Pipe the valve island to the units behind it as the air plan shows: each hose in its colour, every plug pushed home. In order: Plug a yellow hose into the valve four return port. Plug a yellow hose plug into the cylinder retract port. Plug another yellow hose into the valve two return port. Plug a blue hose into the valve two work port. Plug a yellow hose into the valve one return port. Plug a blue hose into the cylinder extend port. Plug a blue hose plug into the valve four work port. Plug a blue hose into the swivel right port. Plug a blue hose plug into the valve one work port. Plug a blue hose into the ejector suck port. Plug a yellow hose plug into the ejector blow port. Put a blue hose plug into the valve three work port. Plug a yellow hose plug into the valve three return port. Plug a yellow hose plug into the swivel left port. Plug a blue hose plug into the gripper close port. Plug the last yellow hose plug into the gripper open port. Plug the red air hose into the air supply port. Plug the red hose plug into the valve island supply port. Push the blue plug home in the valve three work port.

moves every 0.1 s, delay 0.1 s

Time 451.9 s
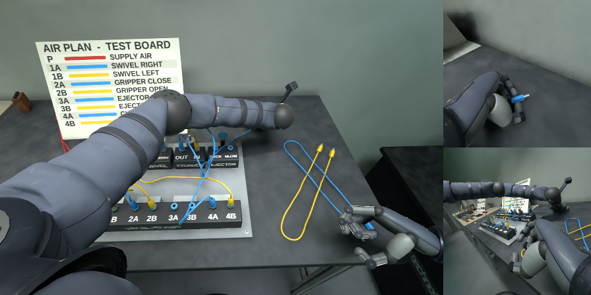C549 R558605284416548476460474588013t517527607i518567607m506543575r490540566l479539559e619599198 L537634406534581548581500442006t517468606i518438608m506456574r490460566l479461560e472572338 E526549

Lt500498500i500505500
L500502499t500497500i501506500
L500500499t501498499i501504498
L500496500t501491495i502510494m500500498r500500498l500500498
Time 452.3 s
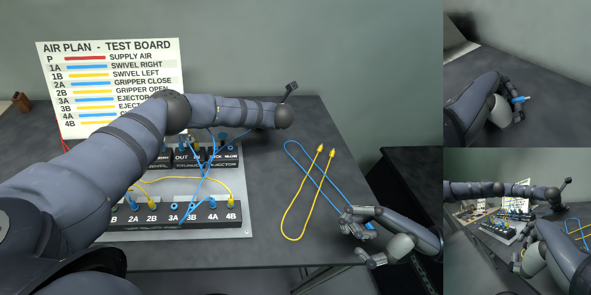C549 R558605284416548476460474588013t517527607i518567607m506543575r490540566l479539559e619599197 L537634406534581548581500442002t517467607i518443609m506456574r490460566l479461560e472572338 E526549

L500492500t501493497i501507496m500500497r500500497
L500486500t500494497m500500497l500500497
L500479499t500493497m500500497r500500497l500500497
L500470498499499499500t500492496i501507496m500500497r500500497
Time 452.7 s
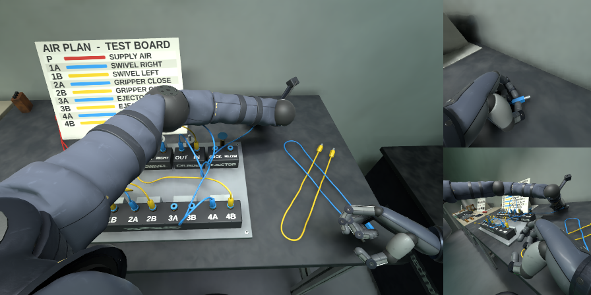C549 R558605284416548476460474588013t517527607i518567607m506543575r490540566l479539559e619599197 L537630405534581548581500442002t518467607i519444608m506456571r490460563l479461557e471570339 E526549

L499461495496498498500t501492496m500500497r500500497l501499498
L499452488491497495500t501491495i502509495m500500497r500500497l501499498
L499447480485495492500t501490495m500500497l500499498
L498444475481494489500t501489494i502510494m500500497r500499498l500499498
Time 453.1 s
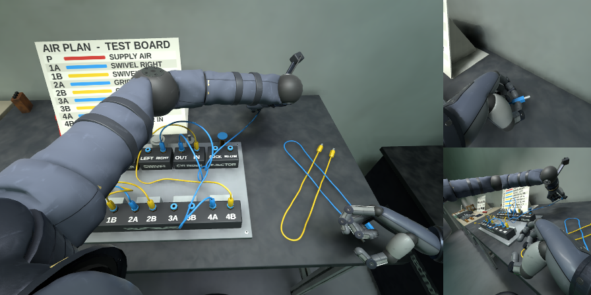C549 R558605284416548476460474588013t517527607i518567607m506543575r490540566l479539559e619599197 L537612401537583542583490445002t518467607i519444608m507456567r490460560l479460554e467561341 E526549

L498444472478493487500i502511494m500499498
L497447469476492486500t501488494r500499499l500499499
L496450467475491485500t501487493i502512493r500499499
L495455467474491485500i499512492m500500501e488482501
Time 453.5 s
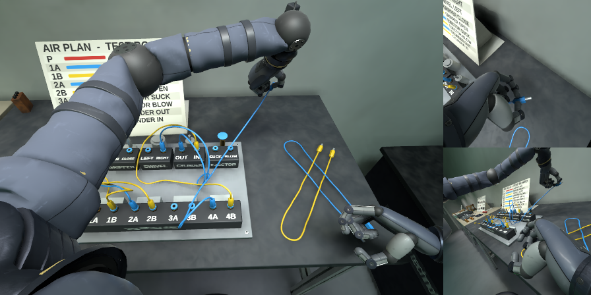C549 R558605284416548476460474588013t517527607i518567607m506543575r490540566l479539559e619599197 L537589388550584519583459463001t518466607i522445609m507455565r490459558l479459552e460551343 E526549

L493461468473490485500t502487493i500513492e485478500
L491468469473489485500t503485492i503514491e481483500
L489474469473488485500t503485491e477495500
L486478469474488486500t503484491i503515490e474506500
